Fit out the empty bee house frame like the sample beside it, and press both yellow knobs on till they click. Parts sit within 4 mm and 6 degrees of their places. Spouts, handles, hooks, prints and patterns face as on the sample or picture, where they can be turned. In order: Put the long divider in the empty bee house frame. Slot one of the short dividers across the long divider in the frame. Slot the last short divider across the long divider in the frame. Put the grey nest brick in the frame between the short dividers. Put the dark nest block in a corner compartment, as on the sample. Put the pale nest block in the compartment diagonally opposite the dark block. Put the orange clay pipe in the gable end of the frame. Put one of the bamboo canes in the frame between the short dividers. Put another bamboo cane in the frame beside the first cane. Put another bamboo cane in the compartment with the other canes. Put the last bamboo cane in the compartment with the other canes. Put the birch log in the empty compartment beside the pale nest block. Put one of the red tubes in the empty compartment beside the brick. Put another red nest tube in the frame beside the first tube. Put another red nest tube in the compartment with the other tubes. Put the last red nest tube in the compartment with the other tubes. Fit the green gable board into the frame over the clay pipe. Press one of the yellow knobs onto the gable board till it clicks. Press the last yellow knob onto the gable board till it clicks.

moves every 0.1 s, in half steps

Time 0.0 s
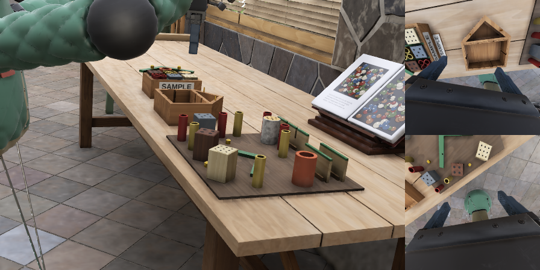C517 R499546597500600500501500400110e469519477 L497562742500600500501500400110e385527797

R497498497 L499496497500500500460
R498498484 L506494490500504500460
R498500462 L521490476500510500460
R498502435 L542490454500518500460
R498506409 L561492434500526500460
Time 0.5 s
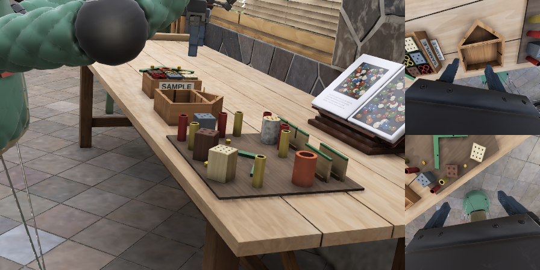C517 R499547587500600500501500400110e465521472 L504561736500600500492500400049e390523795

R499506396e454524427 L575494422501532498464e595440452
R500506394e449522428 L577496421501534498500e597442447
R499504396e448522431 L577496421500534500500e599450443
R496506397e445526433 L578498424500534500500e603460438
R496506397e444528436 L579496422501534498500e602466436
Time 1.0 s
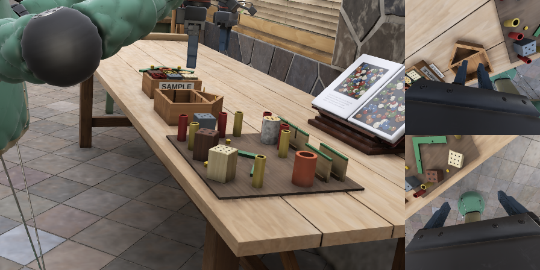C517 R499549561500600500501500400110e451526452 L524561717499600500462500407024e413510782

R499506396e442528440 L579496422499534497500e599472432
R498506393e440528441 L578496419499534497500e598478428
R498506393e438528445 L578498419500536500500e600484424
R498506393e439526449 L580496420500536500500e600488420
R500506394e437524453 L580496420501534498500e597492416
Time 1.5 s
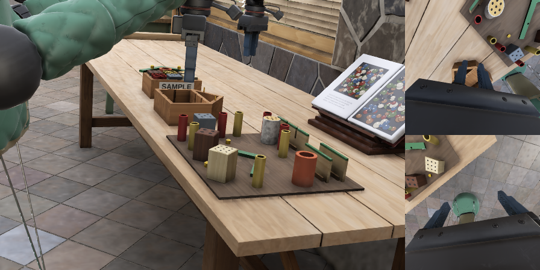C517 R499551534500600500501500400110e433533436 L545561696499600500436499424024e436503765

R498506398 L576498423501532498500e590500416
R496504397 L579496422499534497500e590504411
R498504398 L578502424498534499500e589510409
R498504398 L576508425501534498500e586516405
R498506398 L574524429501532498500e583528406
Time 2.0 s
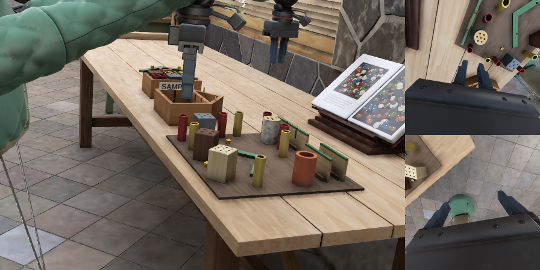C517 R499553506500600500501500400110e415538424 L566563675500600500415500447024e456503744

R498506398 L568546435501530498500e578540413
R499504402 L555568449498524499500e565548429
R499504402 L544584462498520499500e556554441
R497504406 L530598473499514497500e549560455
R498502415 L521600480501510498500e538558464
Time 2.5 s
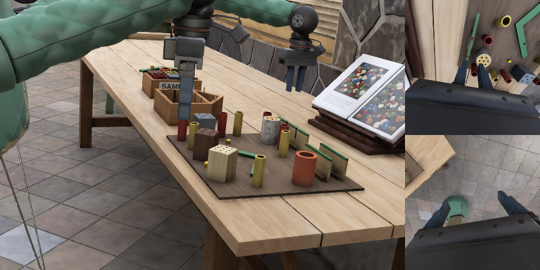C517 R500556481500600500501500400110e400542418 L579584664500600500407500463024e469513730

R498502435 L511596489e533558472
R498500456 L504584495e526552478
R498498478 L500564500498502499500e519544486
R497496492 L499540502e518532483
R497496501 L498520504
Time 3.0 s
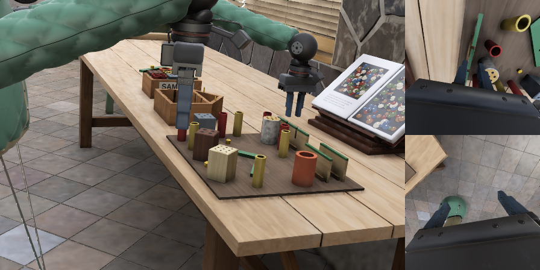C517 R500556472500600500501500400110e394543416 L580601662500600500406500465024e473523728

hold
hold
hold
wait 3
R497494503
R496492505 L497494503
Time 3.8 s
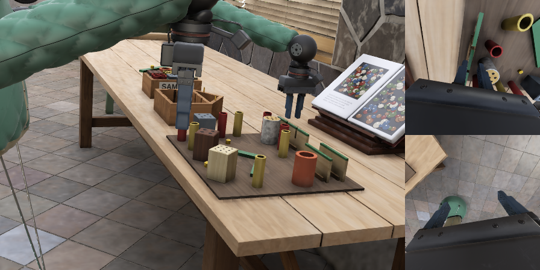C517 R500556472500600500501500400110e394543416 L580602662500600500406500465024e473523728

hold
hold
L497498503
hold
L498500504
L503510503
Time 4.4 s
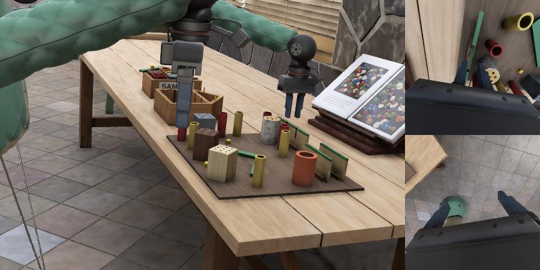C517 R499556472500600500501500400110e394543416 L580602663500600500406500465024e473523729

L506522502
L506536502
L501540503
L499536502
L497526501e515520480
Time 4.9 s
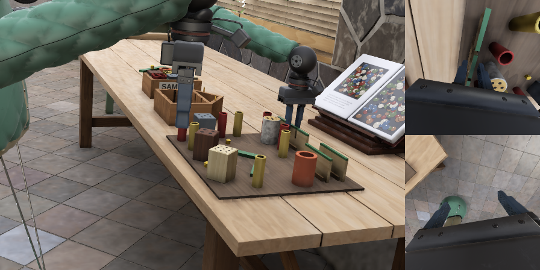C517 R500556472500600500501500400110e395543416 L582611663500600500406500465024e475528728

L497516501
L497510501
hold
R498496504
L497498503501500498476
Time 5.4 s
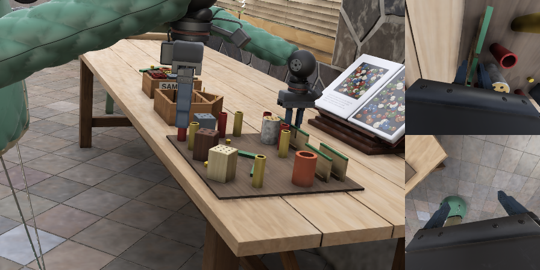C517 R499556472500600500501500400110e395543416 L582613663500600500406500465024e475529727

hold
L497496501500500500500
hold
hold
hold
